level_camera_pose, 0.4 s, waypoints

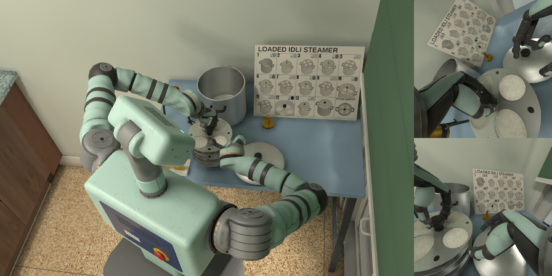R -61 1252 950, -41 79 46, 73 -2 69, 29, tips 13 11 104, 13 68 106, 5 37 62. L -138 1248 1029, -13 98 -13, -67 -18 -72, 26, tips 15 -20 105, 17 -59 105, 2 -58 105. Base. Camera 1412, -9 78 62, 99 12 0
R485813487459579546573498569029t500500500i500500500m500500500 L465812507487598487433482428026t500500500i500500500m500500500 B500500500

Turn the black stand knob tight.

L465812507482598501402482503011t498475492i500518495m501508498
